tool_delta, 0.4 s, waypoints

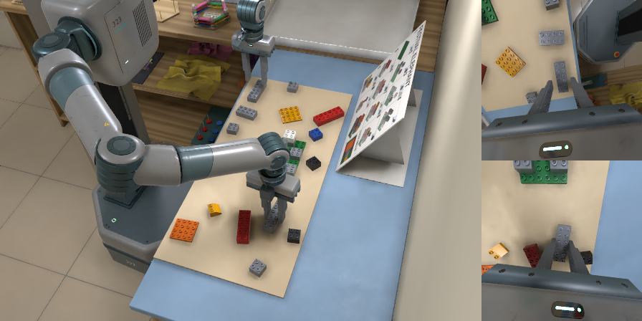R -1 1115 761, 0 100 0, 88 0 -47, 30. L -38 1072 1279, 0 100 0, -91 0 41, 46. Camera 1142, -6 76 65, 100 8 0

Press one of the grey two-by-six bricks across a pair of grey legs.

R547483470500500442470 L500500500500500500500
